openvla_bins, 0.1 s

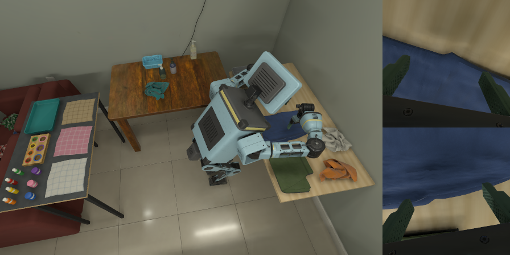R 788 -14 1523, 5 55 83, 96 -26 12, 99. L 725 -186 1644, 4 55 84, 96 -26 13, 99. Base. Camera 2207, -4 -55 -83

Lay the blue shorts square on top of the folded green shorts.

128 128 128 128 128 128 228 128 128 128 128 128 128 230 127 139 121
